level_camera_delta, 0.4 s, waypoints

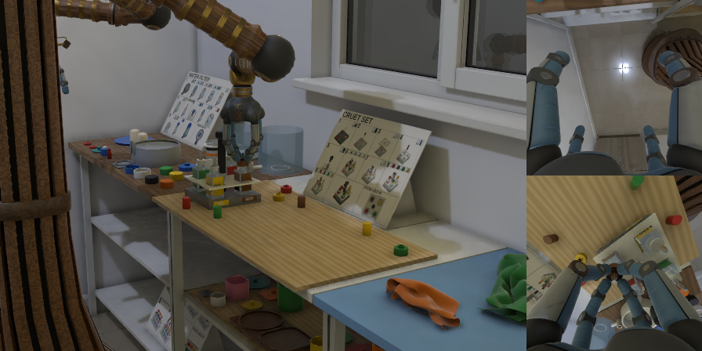R -62 541 2329, 0 100 0, -63 0 78, 24, tips 0 -22 179, 22 -1 179, 0 22 179, -22 0 179. L -772 389 2687, 0 100 0, 94 0 -33, 195, tips 0 110 179, 110 0 179, 0 -110 179, -110 0 179. Base. Camera 698, 0 25 97, 100 0 0

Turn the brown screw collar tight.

R500500499500554500501t500500500i500502500m500501501r500500500 L501500500 B500500500
